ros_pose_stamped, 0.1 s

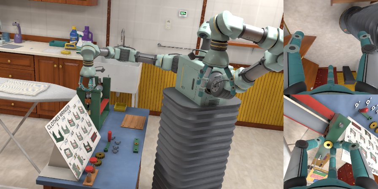R 583 -326 277, -2 -3 -100, 47 88 -4, 19, tips 0 -26 146, 6 12 141, -6 12 141. L 271 409 528, 0 0 -100, 0 -100 0, 142, tips 0 82 147, 71 -41 147, -71 -41 147. Base. Camera 899 1199 840, -38 -86 -35, -92 37 9
right_pose: {position: {x: 0.5835, y: -0.3257, z: 0.2769}, orientation: {x: -0.240, y: -0.971, z: 0.018, w: 0.007}}
right_gripper: {position: 0.0192}
right_thumb: {thumb_x: 0.0000, thumb_y: -0.0263, thumb_z: 0.1462}
right_index: {index_x: 0.0063, index_y: 0.0118, index_z: 0.1407}
right_middle: {middle_x: -0.0060, middle_y: 0.0118, middle_z: 0.1407}
left_pose: {position: {x: 0.2706, y: 0.4093, z: 0.5278}, orientation: {x: 1.000, y: 0.000, z: -0.001, w: 0.001}}
left_gripper: {position: 0.1421}
left_thumb: {thumb_x: 0.0000, thumb_y: 0.0820, thumb_z: 0.1466}
left_index: {index_x: 0.0711, index_y: -0.0410, index_z: 0.1465}
left_middle: {middle_x: -0.0711, middle_y: -0.0410, middle_z: 0.1465}
base: {forward: 0.0000, left: 0.0000, turn_left: 0.000}

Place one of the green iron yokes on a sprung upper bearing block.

right_pose: {position: {x: 0.5837, y: -0.3254, z: 0.2738}, orientation: {x: -0.240, y: -0.971, z: 0.017, w: 0.008}}
right_gripper: {position: 0.0204}
right_thumb: {thumb_x: 0.0000, thumb_y: -0.0280, thumb_z: 0.1463}
right_index: {index_x: 0.0079, index_y: 0.0123, index_z: 0.1408}
right_middle: {middle_x: -0.0076, middle_y: 0.0123, middle_z: 0.1407}
left_pose: {position: {x: 0.2707, y: 0.4090, z: 0.5279}, orientation: {x: 1.000, y: 0.000, z: -0.001, w: 0.001}}
base: {forward: 0.0000, left: -0.0001, turn_left: 0.000}
